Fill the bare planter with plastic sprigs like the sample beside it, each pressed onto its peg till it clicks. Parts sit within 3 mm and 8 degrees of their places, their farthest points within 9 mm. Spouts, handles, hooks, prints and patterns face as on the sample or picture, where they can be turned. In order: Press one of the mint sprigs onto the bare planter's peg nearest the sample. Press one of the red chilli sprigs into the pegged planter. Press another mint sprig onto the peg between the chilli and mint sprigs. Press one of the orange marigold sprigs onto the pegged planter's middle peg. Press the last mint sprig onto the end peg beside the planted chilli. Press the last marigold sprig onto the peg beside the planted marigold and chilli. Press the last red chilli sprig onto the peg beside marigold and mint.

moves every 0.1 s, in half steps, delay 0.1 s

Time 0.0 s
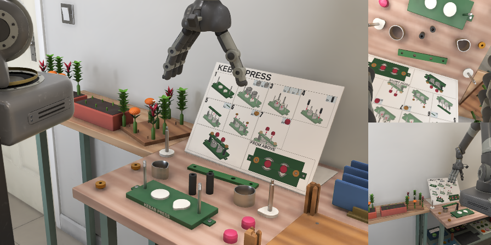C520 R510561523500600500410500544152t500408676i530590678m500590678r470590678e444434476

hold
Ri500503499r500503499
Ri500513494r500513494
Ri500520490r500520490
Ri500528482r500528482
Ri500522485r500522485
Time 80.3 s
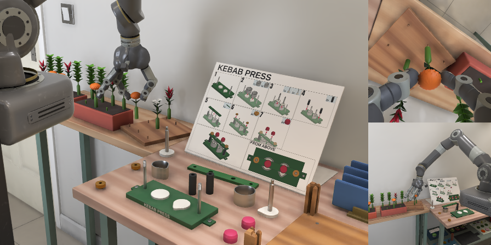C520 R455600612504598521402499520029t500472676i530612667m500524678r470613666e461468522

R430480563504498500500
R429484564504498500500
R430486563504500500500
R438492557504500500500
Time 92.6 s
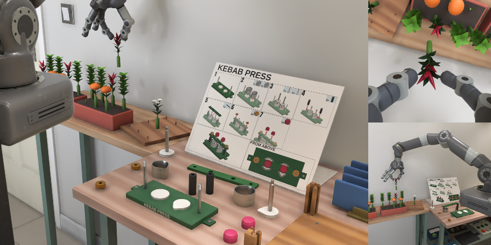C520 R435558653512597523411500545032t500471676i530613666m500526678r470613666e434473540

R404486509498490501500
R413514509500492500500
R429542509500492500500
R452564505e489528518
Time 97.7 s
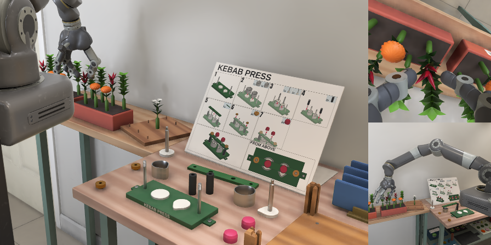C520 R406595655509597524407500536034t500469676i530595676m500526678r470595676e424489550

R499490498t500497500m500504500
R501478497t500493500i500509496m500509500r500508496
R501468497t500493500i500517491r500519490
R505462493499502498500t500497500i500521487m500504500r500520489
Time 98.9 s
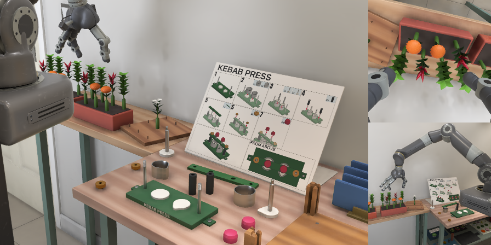C520 R420572634514596523416500555099t500438676i530624657m500560678r470624657e431464534

R544462436498520501500
R544462436498520501500
R544462436497520499500
R543462438499520498500
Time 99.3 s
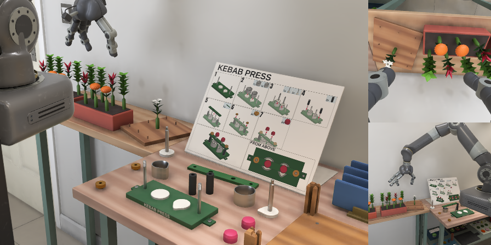C520 R430564620517596520426500567100t500438676i530624657m500561678r470625657e433452522

R539464440500518500500
R536468447498516501500
R526476462497512499500
R516486479497508499500
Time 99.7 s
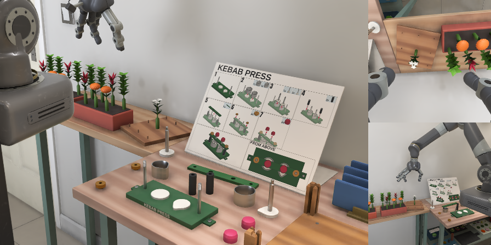C520 R438556607520596518435499576100t500437676i530624657m500561678r470625657e432443509

R507496492
hold
R502500499
hold
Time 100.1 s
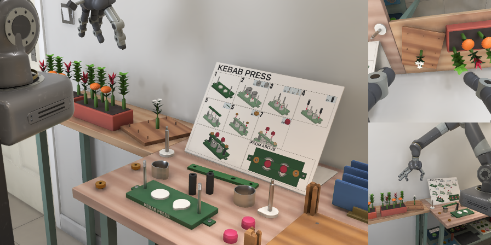C520 R439555605520596517437500577100t500437676i530624657m500561678r470625657e432441507

hold
hold
hold
hold
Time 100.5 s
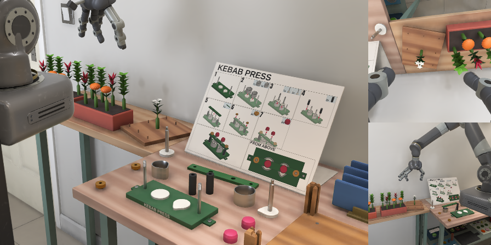C520 R440555605521596516437500577100t500437676i530624657m500561678r470625657e432441507

hold
hold
hold
hold
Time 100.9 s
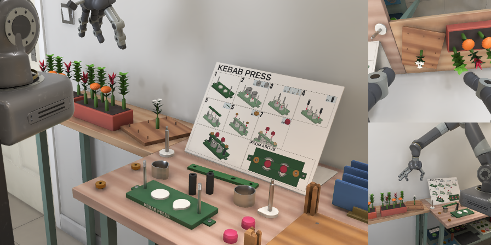C520 R440555605521596516437500577100t500437676i530624657m500561678r470625657e432441507

done
